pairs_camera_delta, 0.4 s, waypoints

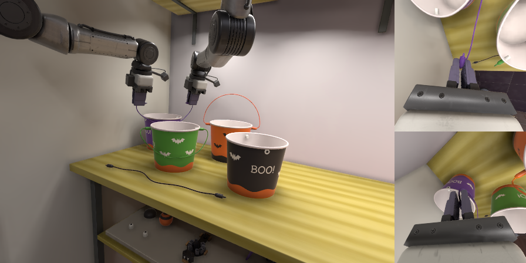R -24 -133 915, -22 89 40, 55 46 -70, 9. L -214 -109 749, -22 88 41, 54 46 -70, 9. Base. Camera 275, 6 -98 -21

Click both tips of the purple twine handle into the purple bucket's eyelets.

R: position x=+0 y=+31 z=+35 rotation rx=+0.6 ry=+0.6 rz=-0.6 grip=-9 | L: position x=+0 y=+32 z=+34 rotation rx=+0.1 ry=+0.2 rz=-0.2 grip=-9 | base forward=+0 left=+0 turn_left=+0.0
